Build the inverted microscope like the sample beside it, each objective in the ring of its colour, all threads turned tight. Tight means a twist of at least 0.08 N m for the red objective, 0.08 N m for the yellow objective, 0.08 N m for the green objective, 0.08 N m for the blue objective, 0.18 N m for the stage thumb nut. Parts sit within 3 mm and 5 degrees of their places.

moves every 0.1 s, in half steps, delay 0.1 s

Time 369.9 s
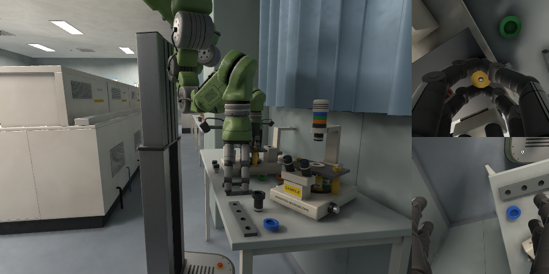C510 R517547377500600500514500599126t518426647i518574647m482574647r482426647e487501446 L562562520500600500453500412000t518504645i518494646m482495645r482506646e489506546

Lt500490495i500518491m500515492r500483491
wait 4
L498498501
hold
hold
L498492501t500493496i500515492m500512494r500486493
L496488501500492500500t500503499i500502497m500500498r500498497
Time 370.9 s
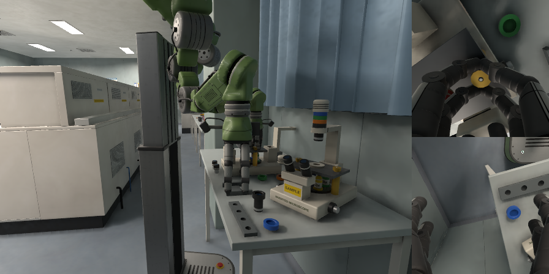C510 R517547377500600500514500599126t518426647i518574647m482574647r482426647e487501446 L562562520500600500451500413000t519505646i518494647m482495645r482506646e489506546

L496490501500454500500t500514501i500488500m500487501r500513500
L498494501500410500500t500517501i500483500m500482501r500518501
L497498499500388500500t500515501i500483501
L500498500500384500500i500490501r500509501
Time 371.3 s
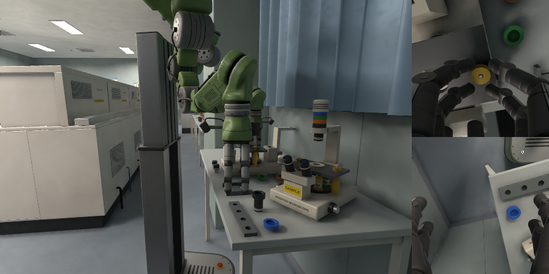C510 R517547377500600500514500599126t518426647i518574647m482574647r482426647e487501446 L561560520500600500493500400021t519520647i518483646m482482646r482518646e489507546

L500500500498384501500t500502500i500496500
L500500500500384500500i500499500
L500500500500384500500
L500500500500384500500
